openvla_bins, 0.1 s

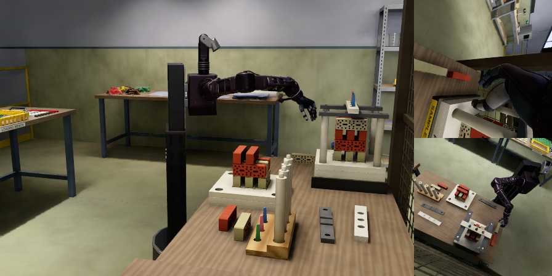R 510 -97 2085, 25 93 -28, 80 -4 59, 34, tips 13 16 104, 20 62 105, 5 62 106, -8 34 55, -18 33 50. Base. Camera 586, 0 -98 -21

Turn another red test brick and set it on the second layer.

128 128 128 128 128 128 107 128 128 128 128 128 128 128 128 128 128 128 128 128 128 128 135 139 137
